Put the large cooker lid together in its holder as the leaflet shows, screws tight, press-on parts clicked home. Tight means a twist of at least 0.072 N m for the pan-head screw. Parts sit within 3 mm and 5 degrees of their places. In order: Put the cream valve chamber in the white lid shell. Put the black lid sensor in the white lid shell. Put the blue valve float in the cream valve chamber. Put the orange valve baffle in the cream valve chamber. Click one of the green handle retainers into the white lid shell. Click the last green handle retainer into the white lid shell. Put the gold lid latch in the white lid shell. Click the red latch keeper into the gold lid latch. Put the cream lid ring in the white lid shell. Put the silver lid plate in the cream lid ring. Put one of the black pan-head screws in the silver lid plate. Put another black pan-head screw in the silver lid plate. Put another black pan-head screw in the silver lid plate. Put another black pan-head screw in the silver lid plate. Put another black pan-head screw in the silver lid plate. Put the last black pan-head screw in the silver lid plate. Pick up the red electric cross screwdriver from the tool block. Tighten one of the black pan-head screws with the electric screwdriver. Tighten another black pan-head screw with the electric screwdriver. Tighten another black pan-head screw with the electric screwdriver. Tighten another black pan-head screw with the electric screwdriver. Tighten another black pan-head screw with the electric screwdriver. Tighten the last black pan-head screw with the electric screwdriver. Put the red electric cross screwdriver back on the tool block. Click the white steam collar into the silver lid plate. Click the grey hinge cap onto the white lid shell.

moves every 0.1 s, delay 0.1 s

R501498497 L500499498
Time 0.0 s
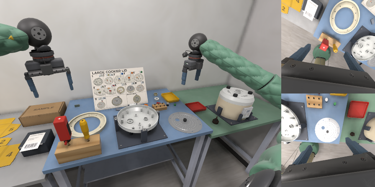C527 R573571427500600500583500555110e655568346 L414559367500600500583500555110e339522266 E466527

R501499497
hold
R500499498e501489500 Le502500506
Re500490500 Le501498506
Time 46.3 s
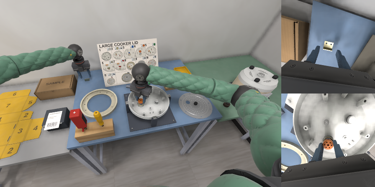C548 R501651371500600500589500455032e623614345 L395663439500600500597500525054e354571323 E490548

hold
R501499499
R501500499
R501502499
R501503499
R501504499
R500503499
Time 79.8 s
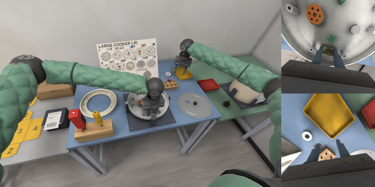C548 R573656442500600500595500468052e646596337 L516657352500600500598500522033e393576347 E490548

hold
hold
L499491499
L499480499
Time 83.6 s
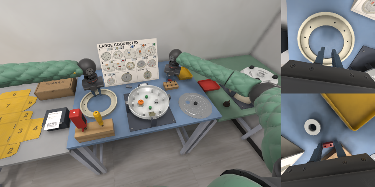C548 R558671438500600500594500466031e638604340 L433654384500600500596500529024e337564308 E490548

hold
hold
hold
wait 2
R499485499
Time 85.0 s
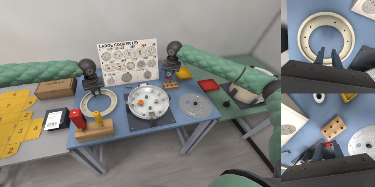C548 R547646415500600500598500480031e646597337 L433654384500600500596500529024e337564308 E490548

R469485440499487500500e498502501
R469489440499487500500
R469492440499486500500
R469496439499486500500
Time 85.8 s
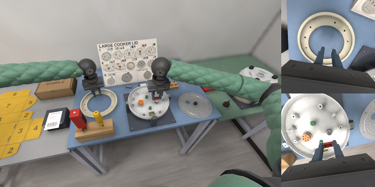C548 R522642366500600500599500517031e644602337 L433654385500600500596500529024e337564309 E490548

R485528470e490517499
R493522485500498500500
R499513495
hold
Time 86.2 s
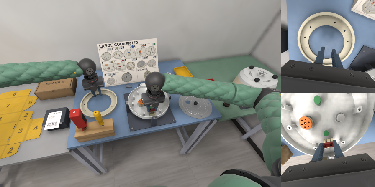C548 R516652355500600500598500522031e640608337 L433654385500600500596500529024e337564309 E490548

hold
hold
hold
hold
R500499499
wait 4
R501499499
hold
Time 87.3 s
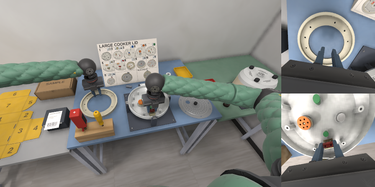C548 R517653355500600500598500522031e640609336 L433654385500600500596500529024e337564309 E490548

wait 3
R500499499
R500501499
R500503499
R500504499
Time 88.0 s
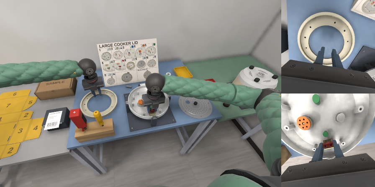C548 R517653355500600500598500522031e641609336 L433654385500600500596500529024e337564309 E490548

R500505499
R500505499
R501504499
R501504499
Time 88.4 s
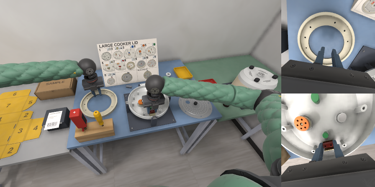C548 R517656355500600500598500522031e641610335 L433654385500600500596500529024e337564309 E490548

R500505499
R500499499
hold
hold
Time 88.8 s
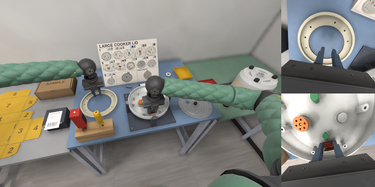C548 R517657356500600500598500522031e641610335 L433654385500600500596500529024e337564309 E490548

hold
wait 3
R500501499
R500503499
R500506499
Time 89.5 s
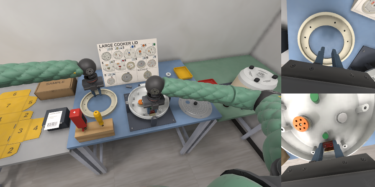C548 R517657355500600500598500522031e641610335 L433654385500600500596500529024e337564309 E490548

R500508499
R500509499
R500510499
hold
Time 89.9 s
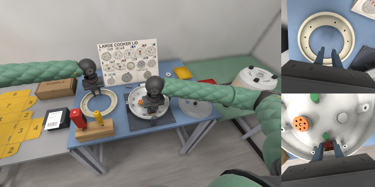C548 R517657356500600500598500522031e641611336 L433654385500600500596500529024e337564310 E490548

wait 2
R500501499
R501502499499500500510
R501502498500500500508
R501502498
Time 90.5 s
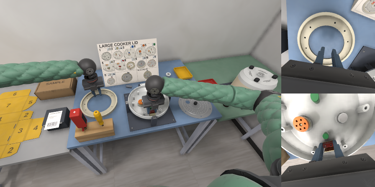C548 R517657356500600499597500522031e641611335 L433654385500600500596500529024e338564309 E490548

hold
R500498499
R500490499
R500484499
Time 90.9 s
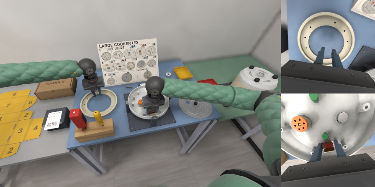C548 R517657355500600499598500522039e641611335 L433654385500600500596500529024e337564309 E490548

R500487499
hold
hold
R500499499500500500461
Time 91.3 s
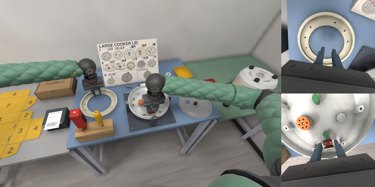C548 R517654355500600500598500522039e641609336 L433654385500600500596500529024e337564309 E490548

hold
hold
hold
hold
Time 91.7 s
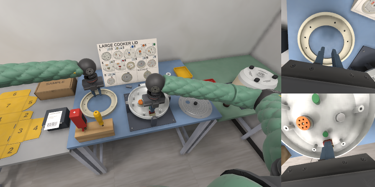C548 R517654355500600499598500522000e641609336 L433654385500600500596500529024e337564309 E490548

hold
R500500499
R500502499
R500503499
R500504499
R500504499
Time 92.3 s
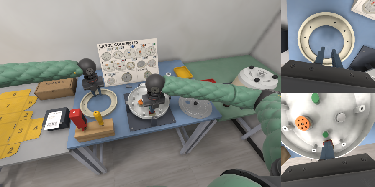C548 R517655355500600500598500522000e641610335 L433654385500600500596500529024e337564309 E490548

R500499499
hold
hold
hold
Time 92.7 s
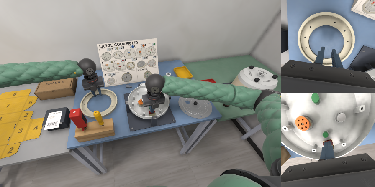C548 R517655356500600500598500522000e641610336 L433654385500600500596500529024e337564309 E490548

hold
hold
R501500498
R501503499
R500506499
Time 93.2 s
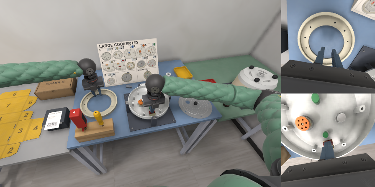C548 R517655355500600500598500522000e641610335 L433654385500600500596500529024e337564309 E490548

R500509499
R500512499500500500500
R500513499
R500514499
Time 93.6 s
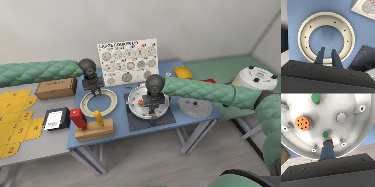C548 R517655356500600500598500522000e641610336 L433654385500600500596500529024e337564310 E490548

R501514499
R501515499
hold
hold
R501499499 L517498503
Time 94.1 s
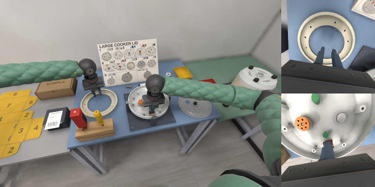C548 R517655357500600500598500522000e641610336 L433654386500600500596500529024e338565310 E490548

R503483499 L534499506
R514468503 L550503509
R528461507501500501540 L555508510
R545468513501500500540 L547515507
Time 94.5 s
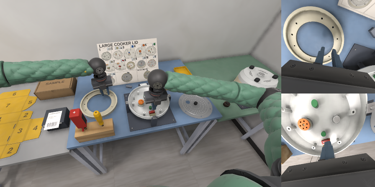C548 R521647356500600500598500522000e643607335 L448655388500600500596500529024e345566316 E490548

R557479517500500500540 L532520504e530515523
R561491519500500500534 L514517502
R563498521 L504511500
R562504521e538471463 L498505500
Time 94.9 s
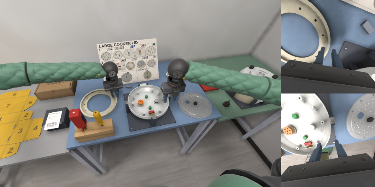C548 R544640364500600500597500522042e660594324 L459663390500600500596500529024e355571326 E490548

R561508520e531473466
R562514521e527478466
R559518520e521484470
R557525518e516486475
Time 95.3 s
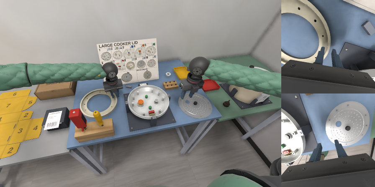C548 R570645374499600500597501522042e675582307 L459664391500600500596500529024e356572326 E490548

R551530516e511490482
R536532511e504500491
R522530507
R510522503
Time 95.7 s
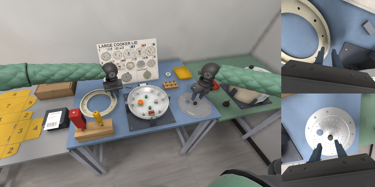C548 R589658380499600500597501522042e681576297 L458664391500600500596500529024e355572326 E490548

R502511500
hold
hold
hold
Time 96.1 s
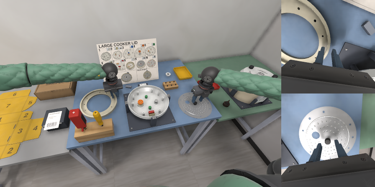C548 R591663381500600500597500522042e681578297 L458664391500600500596500529024e355572326 E490548

hold
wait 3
R498499499
hold
hold
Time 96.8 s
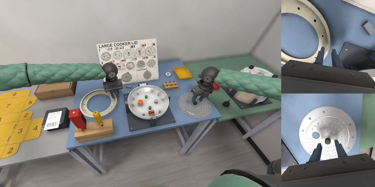C548 R590663381500600500597500522042e681578297 L458664391500600500596500529024e355572326 E490548

hold
L499504498
L499509498
L499510498
L499507499
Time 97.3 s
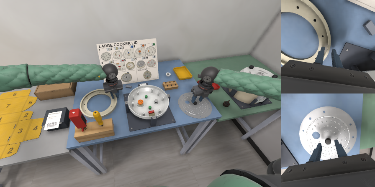C548 R590663381500600500597500522042e681578297 L458666390500600500596500529024e355573326 E490548

L499505499
L499503499
hold
hold
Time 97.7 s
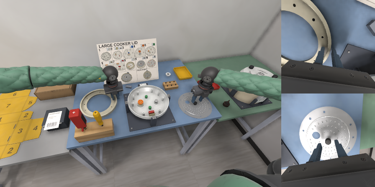C548 R590663381500600500597500522042e681578297 L458669390500600500596500529024e356575326 E490548

L500498499500500500476
hold
hold
L499499499
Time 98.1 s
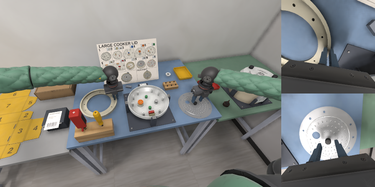C548 R590663381500600500597500522042e681578297 L458669390500600500596500529007e356575326 E490548

hold
hold
L499489499
L500478498
L506463496500501500500
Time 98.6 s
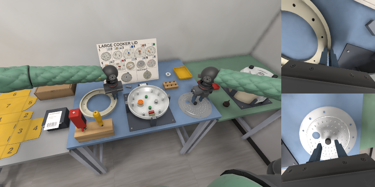C548 R590663381500600500597500522042e681578297 L458666390501600500596499529007e356574326 E490548

L514453493500503500500
R500498499 L524450491500505501500
R500498499 L532454489500506501500e520480518
L539459487500507501500e525480521
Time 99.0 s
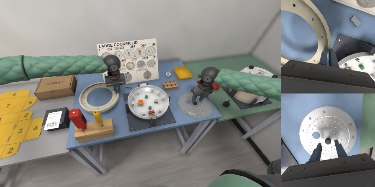C548 R591663381500600500597500522042e681578297 L466648388500600500597500524007e356566328 E490548

L543463487500508500500
L545470486499509500500
L549473485499509500500
L550479485500509501500
